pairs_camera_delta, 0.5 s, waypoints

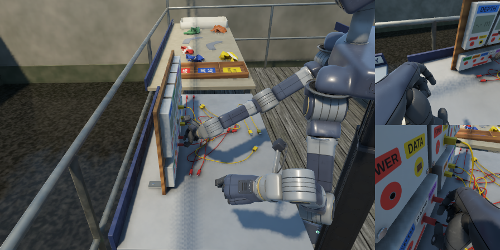R -17 83 1234, -53 70 48, 3 -55 83, 6, tips 12 33 105, 18 64 108, 7 45 63, -10 43 56, -22 42 51. L 140 181 773, 7 34 94, 99 6 -10, 33, tips 16 -14 110, 15 -81 115, 7 -43 74, -10 -40 66, -22 -39 59. Base. Camera 809, -3 -85 -53

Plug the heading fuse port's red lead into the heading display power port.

R: position x=+70 y=-85 z=+3 rotation rx=+0.1 ry=-1.6 rz=-0.2 grip=+7 thumb thumb_x=+5 thumb_y=-6 thumb_z=+1 index index_x=-1 index_y=+4 index_z=+0 middle middle_x=-1 middle_y=-2 middle_z=+11 ring ring_x=+0 ring_y=-2 ring_z=+7 little little_x=+0 little_y=-2 little_z=+7 | L: position x=+0 y=+0 z=+1 rotation rx=+0.0 ry=+0.1 rz=+0.0 grip=-16 thumb thumb_x=+1 thumb_y=-9 thumb_z=-4 index index_x=+3 index_y=+14 index_z=-7 middle middle_x=+0 middle_y=+0 middle_z=+0 ring ring_x=+0 ring_y=+0 ring_z=+0 little little_x=+0 little_y=+0 little_z=-1 | base forward=+0 left=+0 turn_left=+0.0
